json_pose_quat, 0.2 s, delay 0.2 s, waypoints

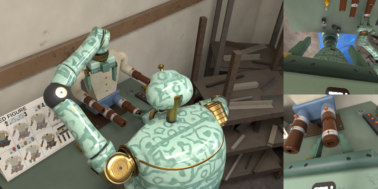R 522 -197 113, 91 17 -38, 19 -98 0, 47. L 403 83 513, 0 0 -100, 0 -100 0, 110. Base. Camera -539 577 1268, 63 -47 -61, -59 -81 2
{"right": {"position": [0.522, -0.197, 0.113], "rotation": [0.053, -0.827, -0.077, -0.555], "gripper": 0.047}, "left": {"position": [0.403, 0.083, 0.513], "rotation": [0.000, -1.000, 0.000, 0.000], "gripper": 0.110}, "base": [0.000, 0.000, 0.000]}

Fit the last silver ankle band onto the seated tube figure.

{"right": {"position": [0.569, -0.188, 0.113], "gripper": 0.038}, "left": {"position": [0.403, 0.083, 0.512]}}
